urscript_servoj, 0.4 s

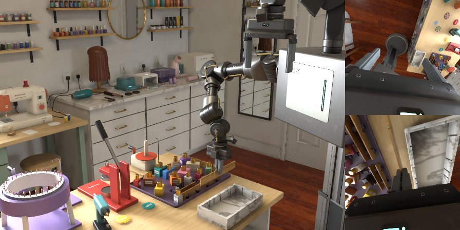R joints 61 74 -116 126 -45 -36 102, 235 -422 141, 0 0 -100, -45 89 0, 3. L joints 161 16 -123 105 -65 63 -160, 400 149 724, 0 0 -100, 45 -89 0, 110. Torso joints 914. Base. Camera 981 989 881, -33 -90 -28, -94 35 -1
servoj([1.0583, 1.2902, -2.0214, 2.2019, -0.7915, -0.6254, 1.7846]) # right
rq_move(248) # right
servoj([2.8140, 0.2722, -2.1421, 1.8312, -1.1294, 1.1030, -2.7895]) # left
rq_move(0) # left
set_torso([0.914])
set_base([0.000, 0.000, 0.0000])

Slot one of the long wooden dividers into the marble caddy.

servoj([1.0423, 1.0130, -2.0213, 2.2727, -0.9629, -0.7694, 2.1775]) # right
rq_move(255) # right
servoj([2.8143, 0.2729, -2.1407, 1.8323, -1.1291, 1.1027, -2.7877]) # left
set_base([0.000, 0.000, -0.0004])
